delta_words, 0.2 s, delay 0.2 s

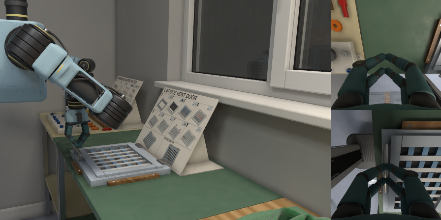R -327 344 1152, 0 100 0, 88 0 47, 0, tips 18 -4 131, 19 7 131, -19 5 131, -19 -6 131. L -365 286 1469, 0 100 0, 45 0 -89, 0, tips 19 6 130, 19 -7 131, -19 -9 130, -19 5 130. Base. Camera 421, 0 18 98, 100 -3 0

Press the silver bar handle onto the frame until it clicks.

R right 58 up 12 near 71 tipaway 0 open 45t500471501i500528501m500530501r500471501 L near 1 tipaway 0t500497499i500504499m500503498r500496499 B500500500
